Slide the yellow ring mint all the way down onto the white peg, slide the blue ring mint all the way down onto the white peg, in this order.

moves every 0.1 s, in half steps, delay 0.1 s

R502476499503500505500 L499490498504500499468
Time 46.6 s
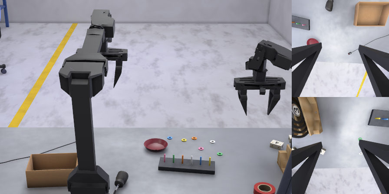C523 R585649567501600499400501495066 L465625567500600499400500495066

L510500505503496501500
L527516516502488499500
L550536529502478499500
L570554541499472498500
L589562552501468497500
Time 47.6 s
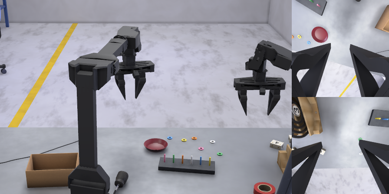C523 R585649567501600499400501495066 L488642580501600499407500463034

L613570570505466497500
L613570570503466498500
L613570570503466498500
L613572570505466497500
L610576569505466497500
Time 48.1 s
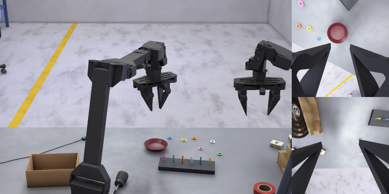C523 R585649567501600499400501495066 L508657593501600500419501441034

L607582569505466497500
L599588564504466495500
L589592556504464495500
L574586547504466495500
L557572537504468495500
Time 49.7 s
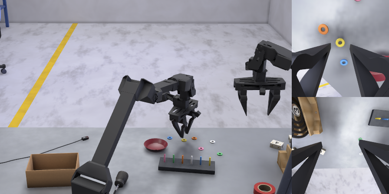C523 R585649567502600499400501495066 L533690608502600501450502414034

L498518508
R500472500 L500510507
hold
L499496506
hold
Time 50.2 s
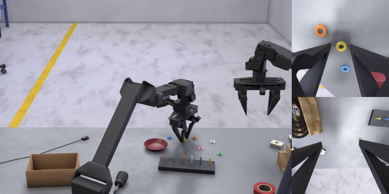C523 R585649567501600499400501495066 L533694609502600500450501414034

hold
L498496504502500499493
hold
hold
L499496506503498498493
hold
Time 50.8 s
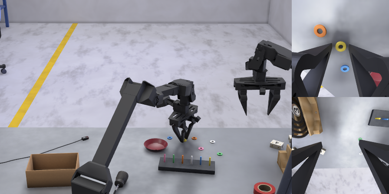C523 R585649567501600499400501495066 L532694609502600499449500414026

L500496507503498498493
hold
L501496509503498498493
hold
L501496509503498498493
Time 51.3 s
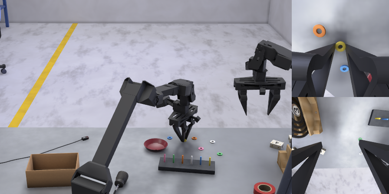C523 R585649567501600499400501495066 L532694609502600499449500414018

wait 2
L503472512505498497500
L507430522510498493500
L510390520513498494500
L514360510512500492500
L512352482
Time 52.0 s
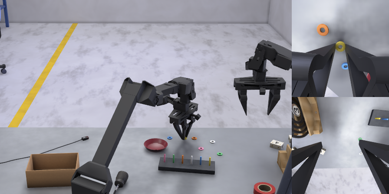C523 R585649567501600499400501495066 L533692609502600500450501414017

L511354447510502493500
L511374414
L511406385
L511430374508500495500
L509442367
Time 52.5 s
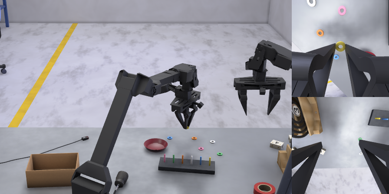C523 R585649567501600499400501495066 L533677599502600500450501414017

L508448366
L506450367
L505456377509502496500
L504464392
L504484418507502496500
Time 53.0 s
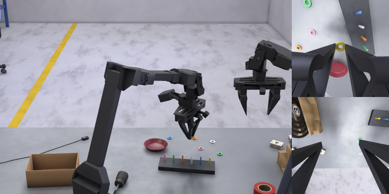C523 R585649567501600499400501495066 L534674574502600500450501413017

L502512448503502498500
L500526474502502499500
L501522490
L501514497
hold
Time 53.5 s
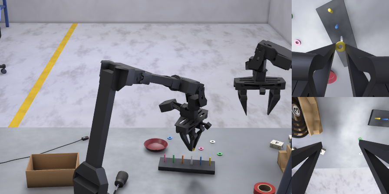C523 R585649567501600499400501495066 L534678563501600500449501414017

hold
hold
hold
L501506497
L502512496
L501518494
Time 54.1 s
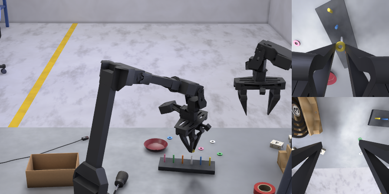C523 R585649567501600499400501495066 L534679563501600501449502414017

L503522493
L502520496
L502516496
L502512499
L502508499
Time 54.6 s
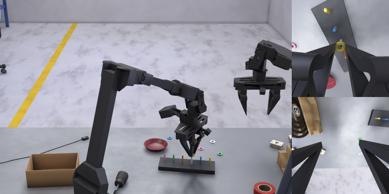C523 R585649567501600499400501495066 L535683562501600501449502414017

hold
hold
hold
L500506500
L500510500
L500520500
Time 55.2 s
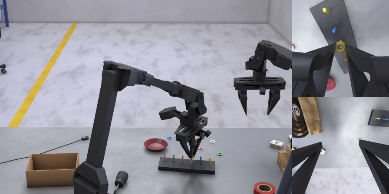C523 R585649567501600499400501495066 L535684562501600501449502414017

L499524498
L500528500
L500526500
L500522500
L500516500
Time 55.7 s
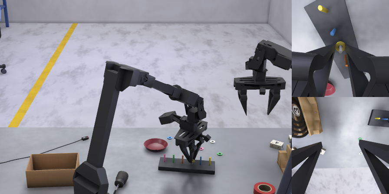C523 R585649567501600499400501495066 L535688562501600501449502414017

hold
hold
hold
L500502500500500500517
hold
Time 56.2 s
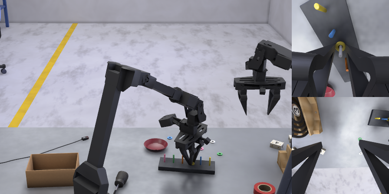C523 R585649567501600499400501495066 L535690562501600501449502414017

hold
hold
L499494498
L507460507503500498500
L515420516507500493500
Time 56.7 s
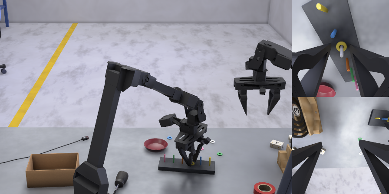C523 R585649567501600499400501495066 L535690562502600501449502414033

L517388530511500491500
L510370544
L492396572509500492500
L476436602505498497500
L466464623503498498500
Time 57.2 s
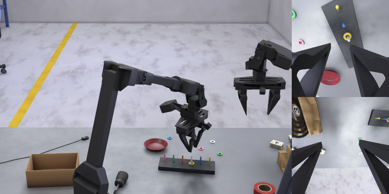C523 R585649567501600499400501495066 L535678568502600502449503414034

L458488630
L458492633500498500500
L460490636
L459488639
L458490637
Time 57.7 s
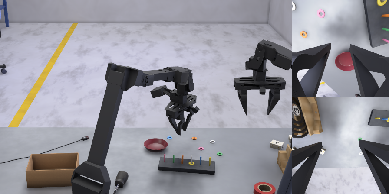C523 R585649567501600499400501495066 L527676592502600502449502414034

L459500632
L463512615502496499500
L470534579498496501500
L480550542496498501500
L488548518
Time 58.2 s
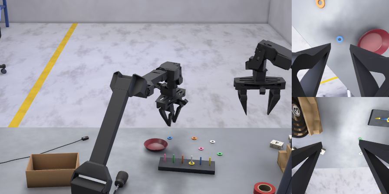C523 R585649567501600499400501495066 L520681612501600500451500413034

L494536509
L497518507
hold
hold
hold
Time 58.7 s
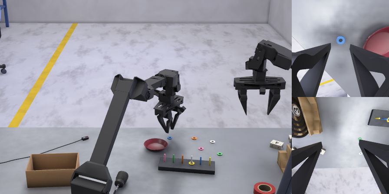C523 R585649567501600499400501495066 L519687614501600499450499413034

L501510502
L504522499
L503532498
L505532497
L505526497
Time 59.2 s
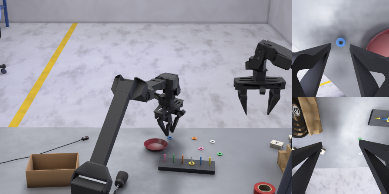C523 R585649567501600500400501495066 L519691614501600499450499413034

L504518499
L504508499
hold
hold
L504500499500500500493
hold
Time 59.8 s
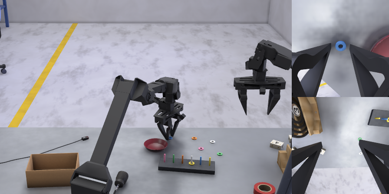C523 R585648567501600500400501495066 L520694613501600499450500413033

L503500498500500500493
L503500498500500500493
hold
L501500497500502500493
hold
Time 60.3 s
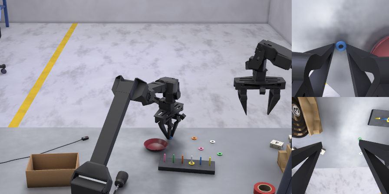C523 R585648567501600500400501495066 L520694614501600499451500413021

hold
L504474502503500498493
L510430515509500496500
L510392520513500494500
L510364520
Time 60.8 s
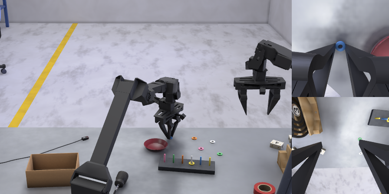C523 R585648567501600500400501495066 L520694613501600499450500413017

L511356498511500495500
L511360466508500497500
L519376437
L526400416
L530424404
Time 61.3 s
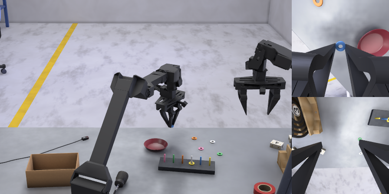C523 R585648567501600500400501495066 L521680610501600498451499413017

L534438399
L534446394
L534450394
L534452394
L534454394
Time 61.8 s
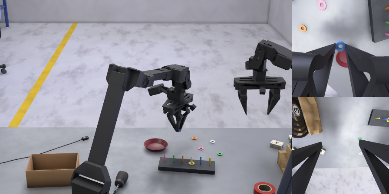C523 R585648567501600500400501495066 L526676591500600498451499413017

L534456394
L535458393
L532464400507502493500
L530474414
L522492438506500494500
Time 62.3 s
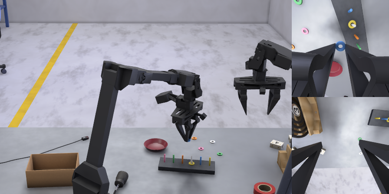C523 R585648567501600500400501495066 L532674570500600499451499413017

L514516462503500498500
L507524481502500499500
L503520493
L501514497
L502510499500500500500
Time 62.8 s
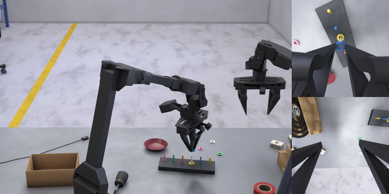C523 R585648567501600500400501495066 L534678562500600499450500413017

hold
hold
hold
L501506497
L499514498
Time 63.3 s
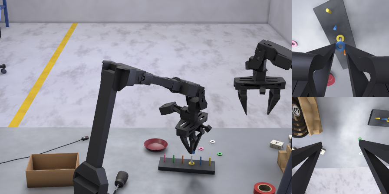C523 R585648567501600500400501495066 L534680562500600499450499413017

L501520497
L501522497
L501518497
L501512497
hold
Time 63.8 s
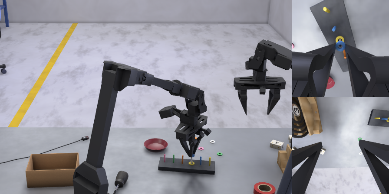C523 R585648567501600500400501495066 L534683562500600499450499413017

L502504499
hold
hold
L500506500
L500512500
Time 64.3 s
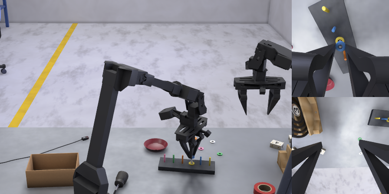C523 R585648567501600500400501495066 L534684562500600499450499413017

L499520498
L499526498
L499524498
L500522500
hold
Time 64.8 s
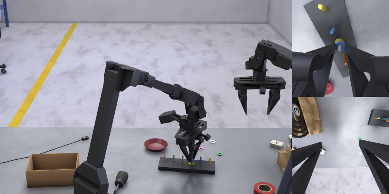C523 R585648567501600500400501495066 L534688562500600499450499413017

hold
hold
hold
L499500498500500500517
hold
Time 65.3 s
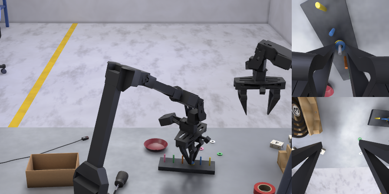C523 R585648567501600500400501495066 L534689562500600499450499413017

hold
hold
L501494502502500499500
L510460508506500494500
L517420515511500491500
L520386516512500490500
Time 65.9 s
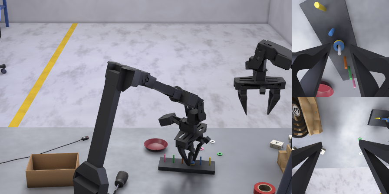C523 R585648567501600500400501495066 L534689562500600499450499413034

L519356514
L514344510
L509346506
L505360504
L504378502
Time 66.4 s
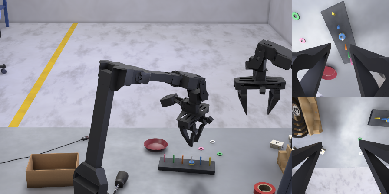C523 R585648567501600500400501495066 L535670563501600501451501413034

L506408501
L506432501
hold
hold
hold
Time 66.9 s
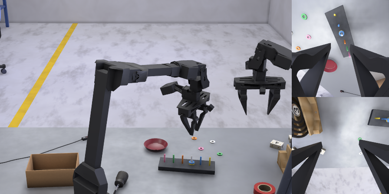C523 R585648567501600500400501495066 L535662563501600501451501413034

L505458504
hold
hold
L505458504
hold
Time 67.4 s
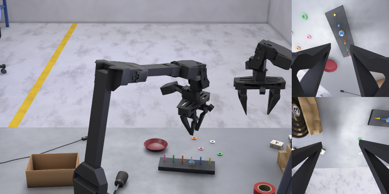C523 R585648567501600500400501495066 L535662563501600501450501413034

hold
hold
hold
hold
hold
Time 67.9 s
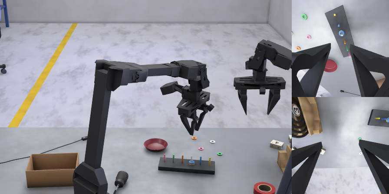C523 R585648567501600500400501495066 L535662563501600501450501413034

done
